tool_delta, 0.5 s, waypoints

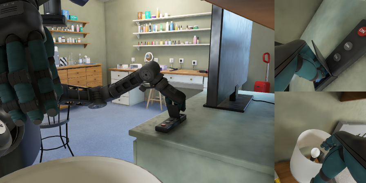R -117 63 280, 25 97 6, 25 0 -97, 96, tips 15 -12 123, 21 106 124, 4 106 125, -13 107 122. L 169 279 862, 19 93 30, -84 -1 55, 0, tips 14 -39 125, 17 -49 125, 6 -44 68, -10 -41 61. Camera 308, 0 20 98, 100 1 0

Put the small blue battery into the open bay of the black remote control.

R500500500 L496501482500500500501t503478492i503517493m500500500r500500500
